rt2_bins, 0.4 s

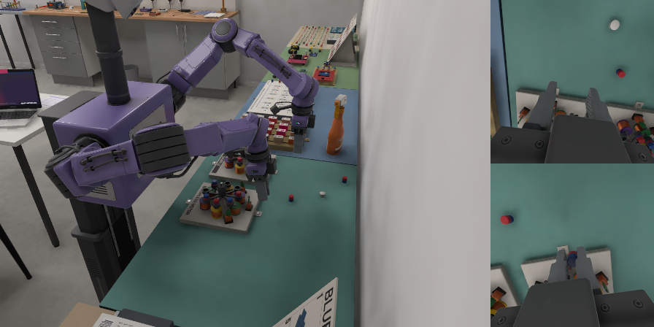R 462 21 106, 14 0 -99, 0 -100 0, 15. L 529 266 146, 0 0 -100, 0 -100 0, 44. Base. Camera 638 -798 732, -23 82 -53, 96 27 -1

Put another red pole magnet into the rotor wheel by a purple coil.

0 72 166 127 128 128 128 255 128 128 128 128 128 128 136 128 128 128
